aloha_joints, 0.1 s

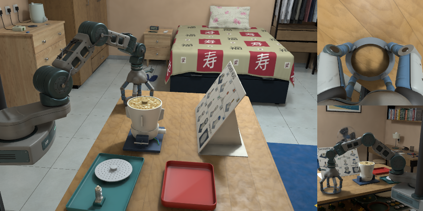R joints -36 -13 47 74 0 59 148, 505 464 37, 0 0 -100, -14 -99 0, 127, tips 0 -72 158, 73 0 158, 0 73 158, -73 0 158. Torso joints 590. Base. Camera 554 -1037 675, 4 91 -41, 100 -4 1
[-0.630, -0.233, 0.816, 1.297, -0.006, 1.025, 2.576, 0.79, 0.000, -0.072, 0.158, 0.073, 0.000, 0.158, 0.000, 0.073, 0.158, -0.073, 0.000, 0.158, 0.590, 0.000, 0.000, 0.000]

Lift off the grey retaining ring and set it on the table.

[-0.630, -0.233, 0.827, 1.301, -0.006, 1.010, 2.575, 0.70, 0.000, -0.034, 0.154, 0.014, 0.000, 0.147, 0.000, 0.014, 0.148, -0.014, 0.000, 0.148, 0.590, 0.000, 0.000, 0.000]
